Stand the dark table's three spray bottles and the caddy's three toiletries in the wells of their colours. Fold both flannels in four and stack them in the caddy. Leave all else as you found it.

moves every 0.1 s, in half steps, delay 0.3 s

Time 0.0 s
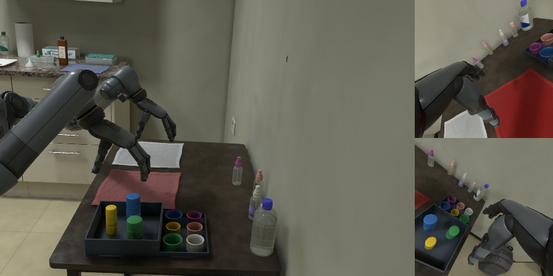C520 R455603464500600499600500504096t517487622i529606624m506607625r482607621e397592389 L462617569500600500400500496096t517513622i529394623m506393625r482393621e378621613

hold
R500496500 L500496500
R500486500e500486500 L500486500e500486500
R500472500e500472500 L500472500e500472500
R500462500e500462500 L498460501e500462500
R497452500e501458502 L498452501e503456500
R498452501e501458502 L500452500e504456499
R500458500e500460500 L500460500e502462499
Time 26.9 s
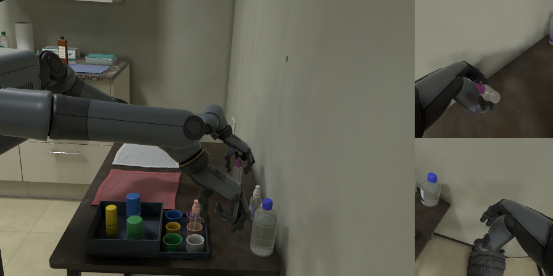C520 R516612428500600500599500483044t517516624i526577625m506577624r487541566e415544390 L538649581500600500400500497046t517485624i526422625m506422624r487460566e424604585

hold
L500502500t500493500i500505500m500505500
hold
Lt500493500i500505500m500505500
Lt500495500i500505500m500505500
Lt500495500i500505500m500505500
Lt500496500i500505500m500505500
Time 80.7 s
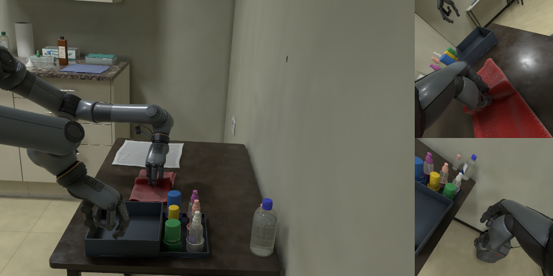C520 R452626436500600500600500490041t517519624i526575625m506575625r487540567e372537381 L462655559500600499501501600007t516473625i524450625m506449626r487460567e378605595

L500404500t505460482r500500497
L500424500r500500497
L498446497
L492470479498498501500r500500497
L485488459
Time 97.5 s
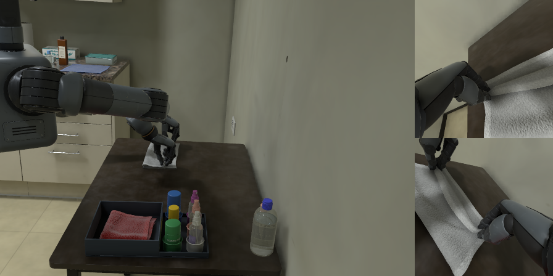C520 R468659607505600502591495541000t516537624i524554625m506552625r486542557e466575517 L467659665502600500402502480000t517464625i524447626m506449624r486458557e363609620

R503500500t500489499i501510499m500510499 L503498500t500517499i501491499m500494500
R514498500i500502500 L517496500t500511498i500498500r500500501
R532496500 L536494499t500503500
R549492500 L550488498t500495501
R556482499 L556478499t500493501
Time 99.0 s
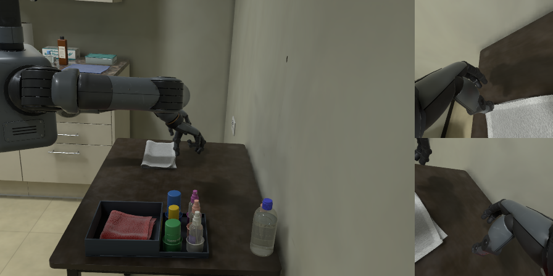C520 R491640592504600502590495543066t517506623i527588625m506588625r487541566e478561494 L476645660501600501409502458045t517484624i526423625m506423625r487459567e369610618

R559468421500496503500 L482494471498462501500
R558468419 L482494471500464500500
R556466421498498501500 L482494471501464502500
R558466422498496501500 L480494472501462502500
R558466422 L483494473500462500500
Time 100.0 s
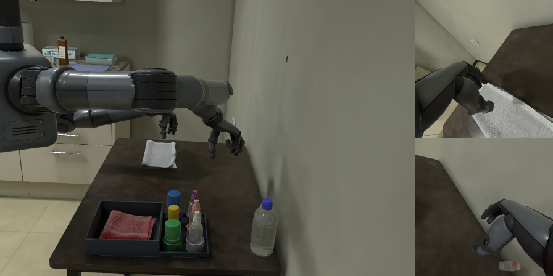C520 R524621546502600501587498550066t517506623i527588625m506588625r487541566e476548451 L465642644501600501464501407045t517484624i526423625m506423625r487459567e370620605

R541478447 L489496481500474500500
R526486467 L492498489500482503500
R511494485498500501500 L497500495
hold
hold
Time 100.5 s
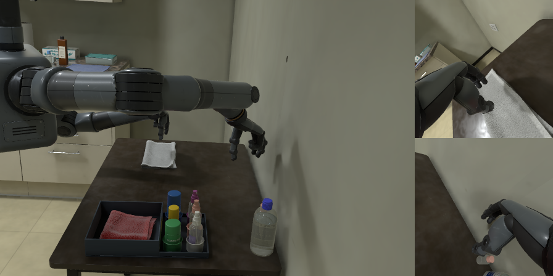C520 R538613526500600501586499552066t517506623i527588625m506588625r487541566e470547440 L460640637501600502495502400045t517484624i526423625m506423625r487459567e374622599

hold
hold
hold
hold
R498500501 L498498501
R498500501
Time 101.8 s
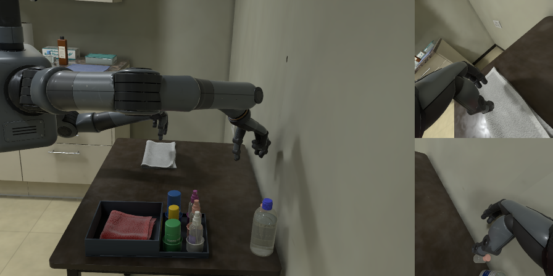C520 R539612525500600500586500552066t517506623i527588625m506588625r487541566e470547440 L460641636500600501500501400045t517484624i526423625m506423625r487459567e375622598

L495554496500494500500
L498538497e493502500
L500524500
L498512501
hold
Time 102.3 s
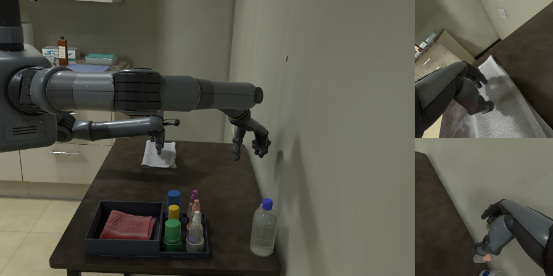C520 R539612525500600500586500552066t517506623i527588625m506588625r487541566e470547440 L458657635500600502509502400045t517484624i526423625m506423625r487459567e372625594

L500504500t500499500
hold
Lt500498500i500502500m500503500
Lt500495500i500505500m500505500
L500506500m500505500
Lt500495500i500505500m500505500
Lt500495500i500505500m500505500
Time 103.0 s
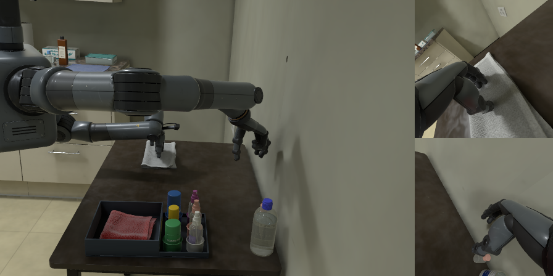C520 R539612525500600500586500552066t517506623i527588625m506588625r487541566e470547440 L458660635500600502509502400044t517484624i526423625m506423625r487459567e371625594

Lt500495500m500505500
Lt500495500i500505500m500505500
Lt500494500i500505500m500505500
Lt500494500i500505500m500505500
Lt500494500i500505500m500505500
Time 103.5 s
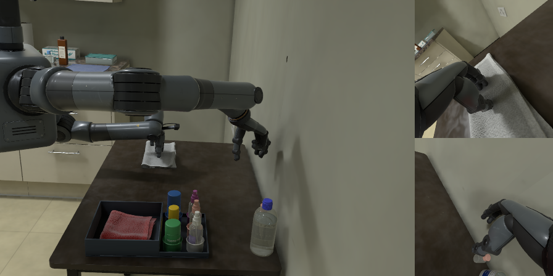C520 R539612525500600500586500552066t517506623i527588625m506588625r487541566e470547440 L458660635500600502509502400033t516480624i526430625m506430625r487459567e371625594

Lt501493500i500505500m500505500
Lt501493500i499505500m500505500
Lt501493500i499506500m500506500
Lt500492499i499506500m500506500
Lt500492499i499506499m500506499
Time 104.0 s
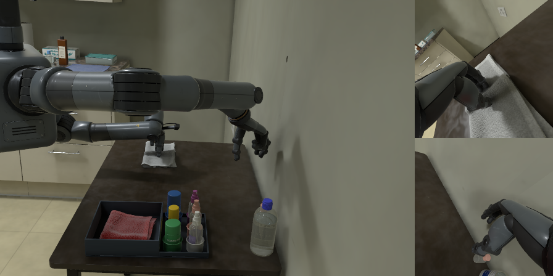C520 R539612525500600500586500552066t517506623i527588625m506588625r487541566e470547440 L458660635500600502509502400021t516474624i525436625m506437625r487459567e371625594

Lt500492499i499507499m500506499
Lt500495499i499507499m500506499
Lt500498499
L498504501i499507499m500501499
L500490500t501490497i500505498m500504498
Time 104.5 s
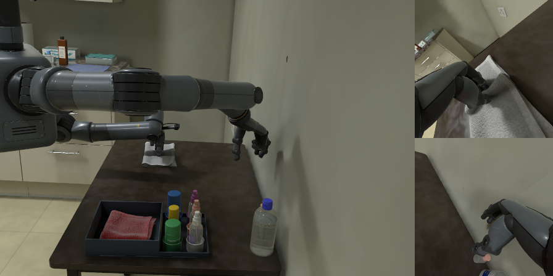C520 R539612525500600500586500552066t517506623i527588625m506588625r487541566e470547440 L458660635500600502509502400008t516468624i524443625m506443625r487459567e371625594

L499474498t503477493i499510496m500509495r500500498
L499452498t504465486i499515493m500515492r500500497
L500434500t505464484i499517492m500516491
L500416500r500500497
L500400500t505465484i499518492r500500497
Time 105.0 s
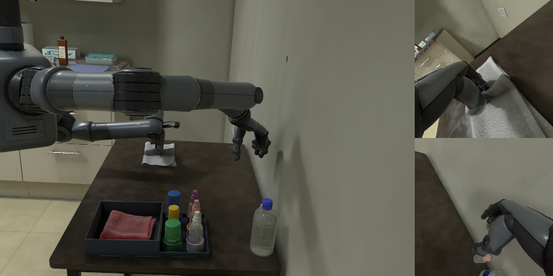C520 R540612525500600500586500552066t517506623i527588625m506588625r487541566e470547440 L458657635500600501509501400005t516468624i524446625m506446624r487459566e372625595

L500396500e529476521
L500402497500502500500r500500497e534482500
L499426488500510500500i498519491m500516491e528496480
L499456474498520501500r500499497e509506479
L497480465500530500500r500499497e491512487
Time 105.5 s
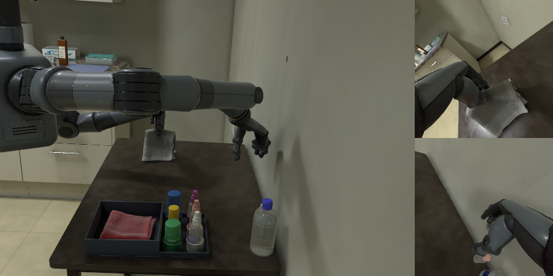C520 R540612525500600500586500552066t517506623i527588625m506588625r487541566e470546440 L458634635500600501509501400002t516465624i524445625m506446624r487459561e377621598

L497494461500536500500e475516493
L496500456500538500500r500499498
L498500455500538500500t505465483m500516491r500499499
R500500500 L498500455500538500500
L498500455500538500500
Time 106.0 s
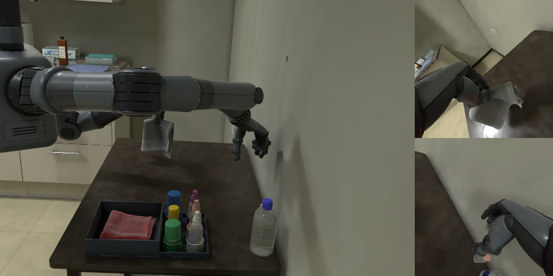C520 R539612525500600500586500552066t517506623i527588625m506588625r487541566e470547440 L457622628501600501487501401002t517465624i524445625m506446624r487458557e378622594

L498498455498538501500
L496498456498538501500
L496500456500538500500
L498500455500536500500
L498498455497538500500
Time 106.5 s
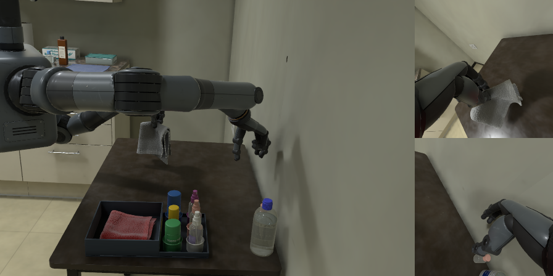C520 R540612525500600500586500552066t517506623i527588625m506588625r487541566e470547440 L457622615501600501452501412001t518464624i524445625m506447624r486457556e371626593

L498498455497538500500e480502507
L496498456500538500500
L496500456500538500500
L498498455498538501500
L499498457498538501500
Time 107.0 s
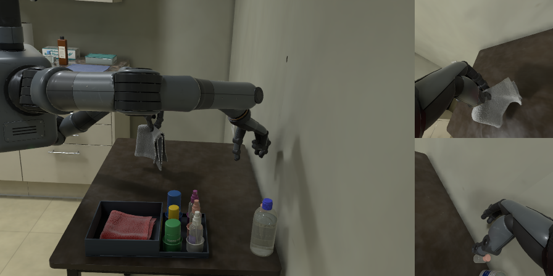C520 R540612525500600500586500552066t517506623i527588625m506588625r487541566e470547440 L456622604501600500426501432001t519464624i524445625m506448624r486457556e365628593

L499498457500538500500
L496500456500538500500
L496500456499538498500
L498498455497538500500
L498498455498538501500
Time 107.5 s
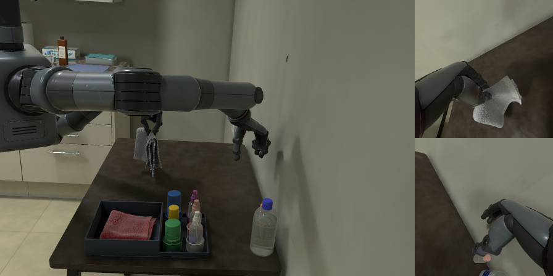C520 R540612525500600500586500552066t517506623i527588625m506588625r487541566e470547440 L455622590500600500406501467001t520464624i524445625m506449624r486457556e362628594

L499498457500538500500
L496498456500538500500
L496498456500538500500
L498500455500538500500
L498500455498538501500
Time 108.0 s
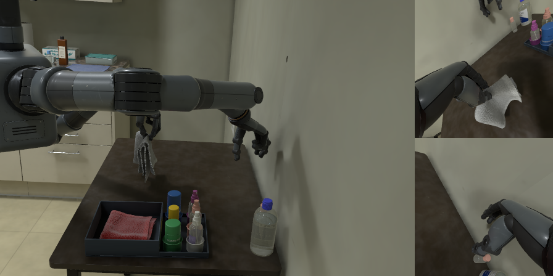C520 R540612525500600500586500552066t517506623i527588625m506588625r487541566e470547440 L455621578501600500400501503000t521464624i524445625m506450623r486457556e361628595

L499498457498538501500
L497498458500538500500
L496498456500538500500i498521491
L498500455500538500500
L498498455498538501500
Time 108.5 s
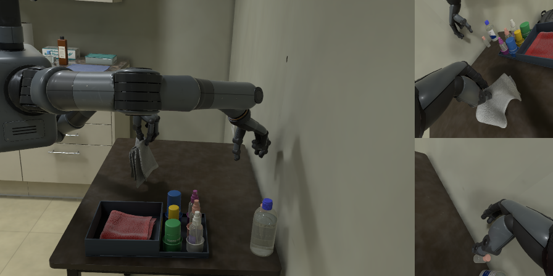C520 R539612525500600500586500552066t517506623i527588625m506588625r487541566e470547440 L454621567500600500406500535000t522463624i524444625m506450623r486457556e364626596

L498498455498538501500
L498498455500538500500m500512493
L496498456500538500500
L496500456500538500500
L498500455500538500500m500512493e531492488
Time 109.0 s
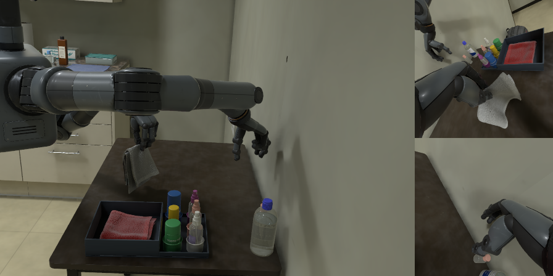C520 R539612525500600500586500552066t517506623i527588625m506588625r487541566e470546440 L453621553500600500428500569000t522463624i524444626m506451623r486457556e370624597

L498498455500538500500e533486494
L498498455500538500500e536474516
L497500458498538501500e538472515
L497500461498536501500e537472511
L497498465500530500500e535470515
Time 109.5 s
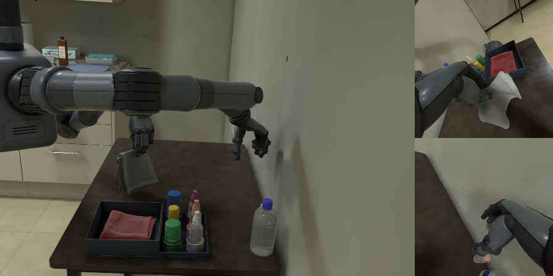C520 R540612525500600500586500552066t517506623i527588625m506588625r487541566e470546440 L453621541500600500457500590000t523463624i524444626m506452623r486457556e379621596

L499498474500522500500e526478509
L498500487
hold
hold
L500498500500502500500
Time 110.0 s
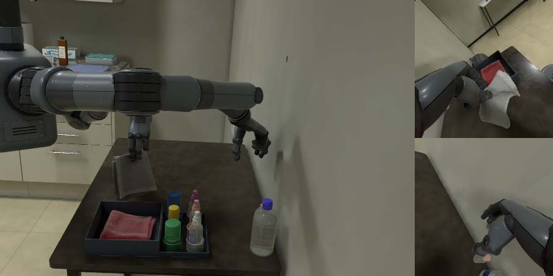C520 R540612525500600500586500552066t517506623i527588625m506588625r487541566e470547440 L452621530499600501487499599000t523463624i524444626m506452623r486457556e388613600

hold
hold
hold
hold
hold
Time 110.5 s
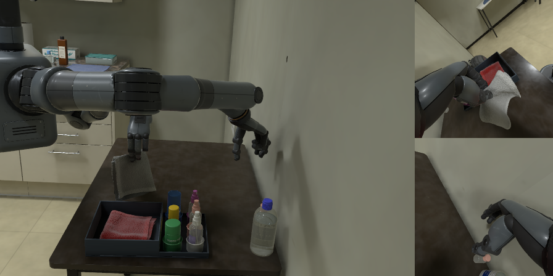C520 R539612525500600500586500552066t517506623i527588625m506588625r487541566e470547440 L452620530500600500488500599000t524463624i524444626m506452623r486457556e389613599

hold
hold
hold
hold
hold
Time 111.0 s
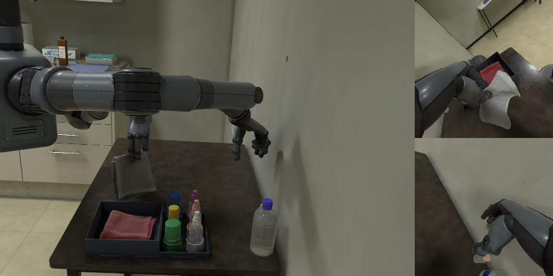C520 R539612525500600500586500552066t517506623i527588625m506588625r487541566e470547440 L452620530500600500488500599000t524463624i524444626m506452623r486457556e389613599

hold
hold
hold
hold
hold
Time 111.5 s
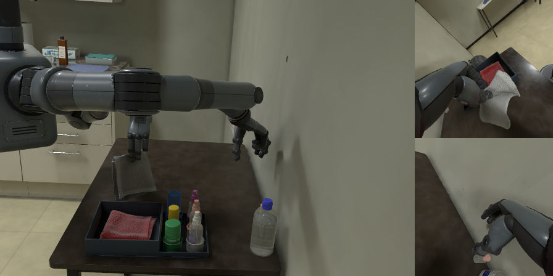C520 R539612525500600500586500552066t517506623i527588625m506588625r487541566e470547440 L452620530500600500488500599000t524463624i524444626m506452623r486457556e389613599

hold
L500500500500506500500
L500502497500512500500
L501502494500522500500
L500500493500530500500e523476508
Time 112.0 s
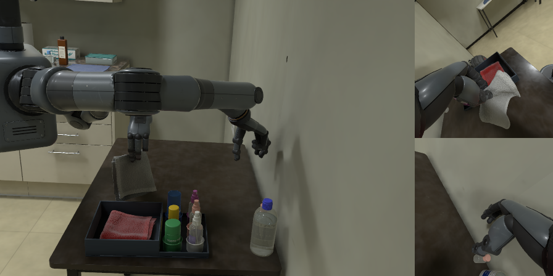C520 R539612525500600500586500552066t517506623i527588625m506588625r487541566e470547440 L452620530500600500488500599000t524463624i524444626m506452623r486457556e389613599

L500502493500534500500e529464516
L500502493500536500500
L500502493500536500500
L501502487500534500500e529470496
L501508467500530500500e537458501
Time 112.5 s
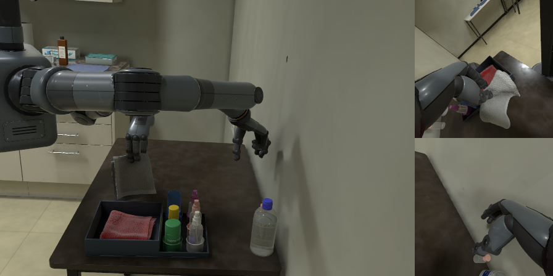C520 R540612525500600500586500552066t517506623i527588625m506588625r487541566e470547440 L452621528500600500510500599000t524463624i524444626m506453623r486457556e394608601

L503516446500524500500e544450493
L505522428500520500500i498522490e548448481
L505526418499516498500e543466460
L504530419497510500500e529492448
L503530422496506501500
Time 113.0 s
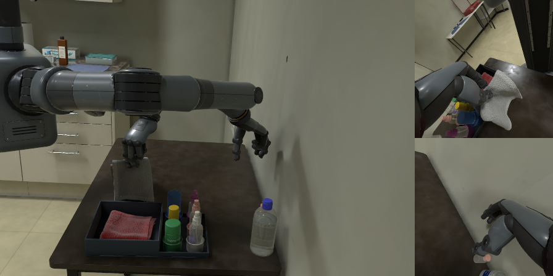C520 R539612525500600500586500552066t517506623i527588625m506588625r487541566e470547440 L453623521500600500539500592000t524462623i524444626m506453622r486457556e403598599

L504532426494502499500
L503534429e514496454
L502534430496500498500e521478461
L503534432493500497500e523468464
L505534438493500497500e521468463
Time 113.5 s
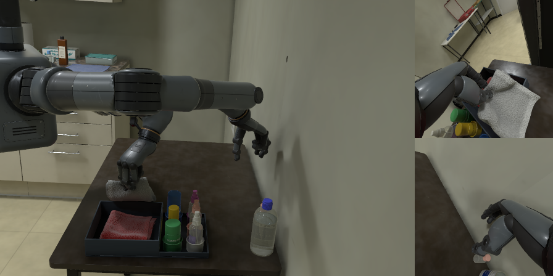C520 R540612525500600500586500552066t517506623i527588625m506588625r487541566e470547440 L454631499499600498547502588000t524462623i524444626m506453622r486457556e412595585

L505534445494500499500e517470461
L502540454494500499500e513476464
L502542464494500499500e510480469
L500538483e506484481
L500530500t498467484e505488494
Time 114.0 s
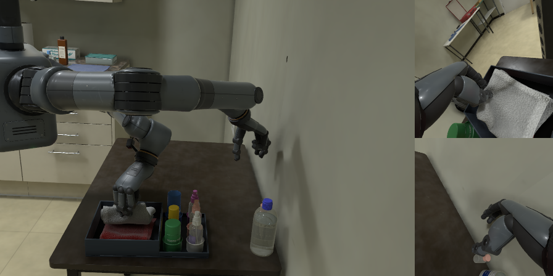C520 R540612525500600500586500552066t517506623i527588625m506588625r487541566e470546440 L455641481500600494548505588000t524462623i524444626m506453622r486457556e417587573

L501518504e501492502
hold
hold
Li498523490
hold
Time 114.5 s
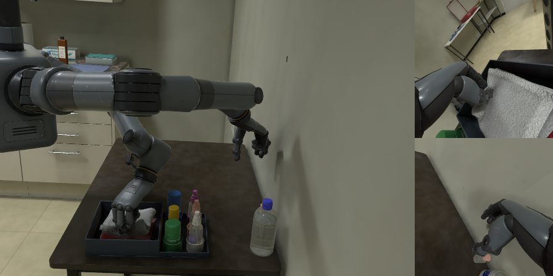C520 R539612525500600500586500552066t517506623i527588625m506588625r487541566e470547440 L456650476500600491547508588000t525462623i524443626m506453623r486457556e419583569

Lt496477490i499515494m500502497r500500502
L500498503t493503499i501493500m500483502r500501505e502490503
L501496504t492526500i502477499m500471502r500502509e505482504
L499496506t492532500i503474498m500468502r500502508e507482503
L499496506t495533499i502477498m500475500
L500492507t497522498i501489499
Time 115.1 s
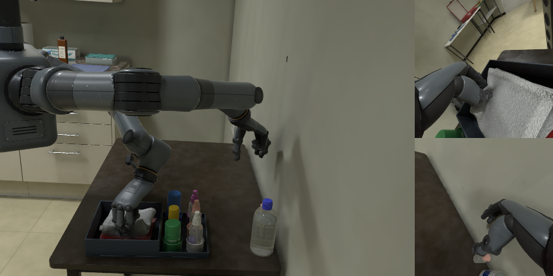C520 R539612525500600500586500552066t517506623i527588625m506588625r487541566e470547440 L455650476500600491547508588004t523462623i525439626m506445623r487458559e419582569

L499482508t499514498i500497500r500500501
L499470508t500503499m500499500
L501448509t501494501e510456517
L501422509t501492501e514434520
L506406513t501493501e513420518
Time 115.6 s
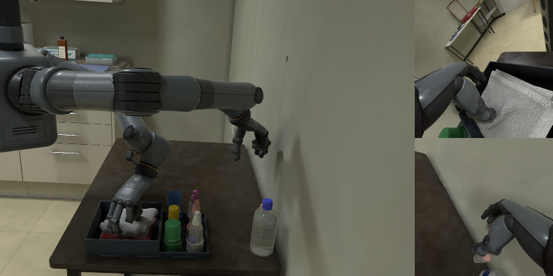C520 R540612525500600500586500552066t517506623i527588625m506588625r487541566e470547440 L455647478500600491548508588069t515500622i527414625m506414624r487460566e420579571

L512400516e507416520
L517400524e502432520
L521408529e499454520
L521430527e496470515
L517456520
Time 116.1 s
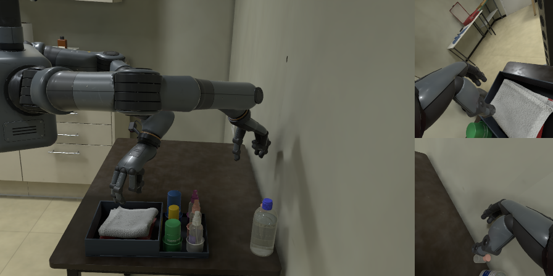C520 R539612525500600500586500552066t517506623i527588625m506588625r487541566e470547440 L457623482501600491548507588060t517492623i527415625m506415624r487460567e423561576

L508478511
L502492503500498500500
hold
hold
L501502502
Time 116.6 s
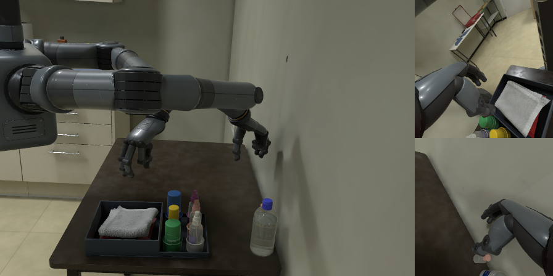C520 R540612525500600500586500552066t517506623i527588625m506588625r487541566e470546440 L461609487500600491548508588060t517492623i527415625m506415624r487460567e423553580

hold
L500500500
hold
hold
hold
hold
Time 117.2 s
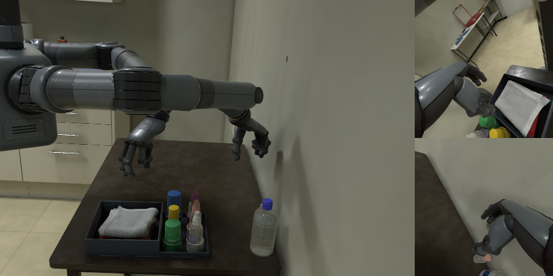C520 R540612525500600500586500552066t517506623i527588625m506588625r487541566e470546440 L462610487501600491547508588060t517492623i527415625m506415624r487460567e423553580

hold
hold
hold
hold
hold
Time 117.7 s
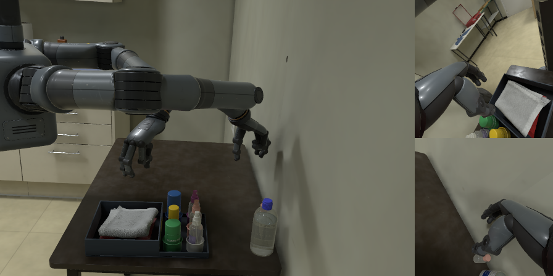C520 R540612525500600500586500552066t517506623i527588625m506588625r487541566e470546440 L462609487501600491547508588060t517492623i527415625m506415624r487460567e423553580

done
